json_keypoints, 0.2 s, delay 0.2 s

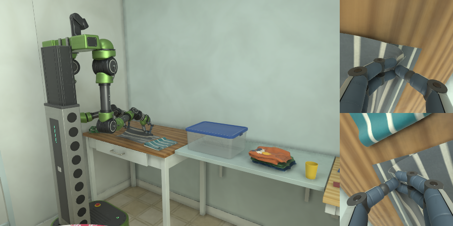R 527 -132 850, 41 -1 -91, -87 29 -39, 0, tips 0 -5 141, 12 6 144, -12 7 145. L 533 148 850, 41 -1 -91, 90 19 40, 0, tips 0 7 141, 12 -8 145, -12 -7 144. Base. Camera -837 -1559 1400, 74 65 -20, 66 -75 -2
{"right": {"points": [478.5, -130.9, 959.3, 536.0, -134.6, 853.5, 518.5, -128.7, 845.7], "thumb": [0.0, -4.6, 141.0], "index": [11.5, 6.2, 144.3], "middle": [-11.5, 6.5, 144.6]}, "left": {"points": [483.8, 149.3, 959.4, 541.5, 150.3, 853.7, 523.5, 146.5, 845.7], "thumb": [0.0, 6.6, 141.2], "index": [11.5, -8.1, 144.7], "middle": [-11.5, -7.1, 144.0]}, "base": [0.0, 0.0, 0.000]}

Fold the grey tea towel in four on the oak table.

{"right": {"points": [496.6, -129.9, 927.7, 563.0, -133.9, 827.4, 546.3, -128.0, 818.1], "thumb": [0.0, 10.3, 132.7], "index": [11.5, -7.6, 137.1], "middle": [-11.5, -8.4, 137.4]}, "left": {"points": [501.9, 150.1, 927.1, 568.8, 150.8, 826.9, 551.6, 146.9, 817.4], "thumb": [0.0, -9.6, 132.3], "index": [11.5, 7.1, 137.3], "middle": [-11.5, 6.7, 137.3]}, "base": [-0.2, 0.0, 0.000]}
